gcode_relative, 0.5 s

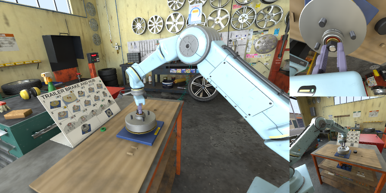R 674 36 139, 0 1 -100, 90 -43 0, 22. Base. Camera 137 382 451, 76 -55 -36, -61 -79 -8

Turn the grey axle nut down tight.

G91 G1 X-6.3 Y-5.0 Z-0.2 A-0.5 B0.3 C-39.9 S37.3
